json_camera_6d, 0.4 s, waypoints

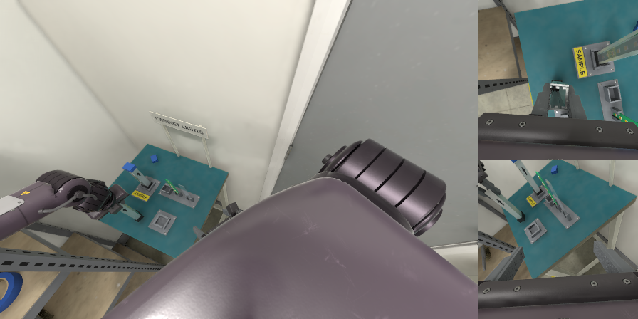R -95 211 592, -63 -3 77, 74 -32 59, 110. L -456 169 645, -28 33 90, 61 -66 44, 23. Base. Head -39 56. Camera 792, 0 -55 -84
{"right": {"position": [-0.095, 0.211, 0.592], "rotation": [-0.225, -0.948, -0.226, 0.742, -0.317, 0.590], "gripper": 0.110}, "left": {"position": [-0.456, 0.169, 0.645], "rotation": [-0.739, -0.673, 0.016, 0.610, -0.660, 0.439], "gripper": 0.023}, "base": [0.000, 0.000, 0.000], "head": [-0.685, 0.985]}

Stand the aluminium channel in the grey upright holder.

{"right": {"position": [-0.093, 0.212, 0.590], "rotation": [-0.223, -0.948, -0.228, 0.742, -0.317, 0.592], "gripper": 0.110}, "left": {"position": [-0.426, 0.162, 0.617], "rotation": [-0.759, -0.651, 0.000, 0.582, -0.679, 0.448], "gripper": 0.000}, "base": [0.000, 0.000, 0.001], "head": [-0.685, 0.985]}
